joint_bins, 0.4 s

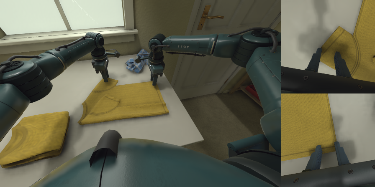R joints 93 36 -103 83 -86 80 -40, 528 -195 823, -1 0 -100, 100 -5 -1, 32. L joints 85 0 -89 33 87 -87 -66, 618 59 823, -1 0 -100, -99 17 1, 32. Torso joints 304. Base. Head -14 49. Camera 106 -19 1229, 64 -16 -75, -24 -97 0

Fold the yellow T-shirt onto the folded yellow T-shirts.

127 129 127 128 127 126 127 73 127 123 128 118 128 129 122 74 128 128 128 128 128 128
